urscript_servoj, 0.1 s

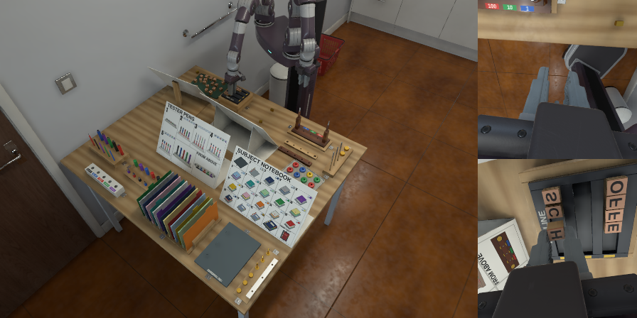R joints -42 47 25 71 -4 29 108, 434 144 106, 12 7 -99, -88 -46 -14, 19. L joints 72 -1 17 130 -1 34 -50, 138 431 269, -1 0 -100, 35 -94 -1, 23. Torso joints 794. Base. Camera 1013 1646 1420, -24 -59 -77, -91 41 -3
servoj([-0.7404, 0.8199, 0.4349, 1.2367, -0.0657, 0.5139, 1.8828]) # right
rq_move(203) # right
servoj([1.2503, -0.0221, 0.3001, 2.2741, -0.0223, 0.5901, -0.8789]) # left
rq_move(192) # left
set_torso([0.794])
set_base([0.000, 0.000, 0.0000])

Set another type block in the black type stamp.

servoj([-0.7392, 0.8293, 0.4353, 1.2304, -0.0660, 0.5102, 1.8813]) # right
rq_move(219) # right
set_base([0.000, 0.000, 0.0001])
